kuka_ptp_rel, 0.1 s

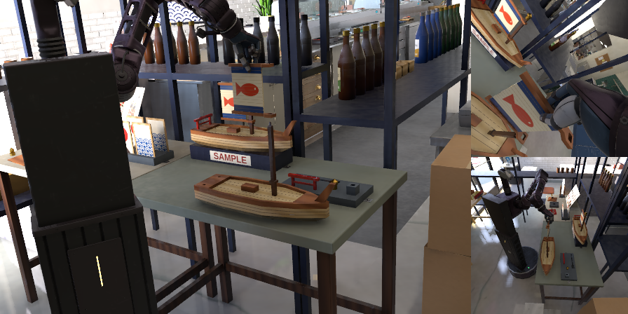R joints 152 26 44 121 -97 -69 -122, -34 -521 434, -22 -14 -97, 50 -86 1, 0, tips 13 30 104, 20 43 105, 5 42 105, -9 36 47, -18 35 43. Torso joints 703. Base. Camera -1334 80 629, 88 -36 -30, -40 -91 -8

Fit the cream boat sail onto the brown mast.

PTP_REL {A1 0.52, A2 -0.14, A3 0.29, A4 0.69, A5 0.22, A6 0.80, A7 -0.89}
GRIP(0.0)
SET_torso({t1 -1.0})
